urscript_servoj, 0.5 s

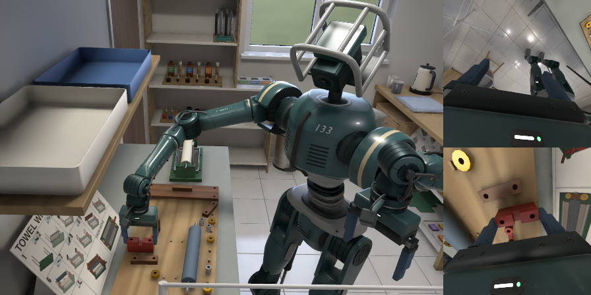R joints 76 29 -96 62 -95 73 -22, 570 -214 53, 0 0 -100, 84 -54 0, 84. L joints 19 104 5 121 115 -103 33, 298 388 370, 0 0 -100, 0 -100 0, 110. Torso joints 486. Base. Camera 864 690 887, -48 -74 -47, -85 53 4
servoj([1.3250, 0.4991, -1.6737, 1.0785, -1.6620, 1.2754, -0.3923]) # right
rq_move(60) # right
servoj([0.3327, 1.8205, 0.0920, 2.1176, 2.0079, -1.8007, 0.5678]) # left
rq_move(0) # left
set_torso([0.486])
set_base([0.000, 0.000, 0.0000])

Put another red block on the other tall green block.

servoj([1.3778, 0.5488, -1.6624, 1.1688, -1.6510, 1.3291, -0.3586]) # right
rq_move(84) # right
servoj([0.3440, 1.8162, 0.0857, 2.1204, 2.0068, -1.8056, 0.5699]) # left
